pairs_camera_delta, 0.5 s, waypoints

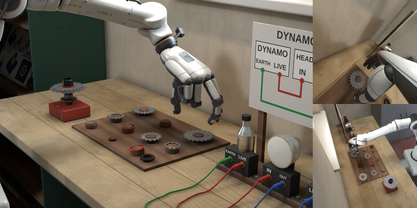R 110 24 1488, 3 94 33, 77 19 -61, 106, tips 21 3 177, 34 130 178, 9 130 178, -14 57 94, -30 56 85. Camera 581, -1 -95 -31

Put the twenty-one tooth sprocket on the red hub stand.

position x=+15 y=+24 z=-1 rotation rx=-0.7 ry=-0.4 rz=+1.3 thumb thumb_x=+0 thumb_y=+1 thumb_z=+0 index index_x=+0 index_y=+0 index_z=+0 middle middle_x=+0 middle_y=+0 middle_z=+0 ring ring_x=+0 ring_y=+0 ring_z=+0 little little_x=+1 little_y=+0 little_z=-1
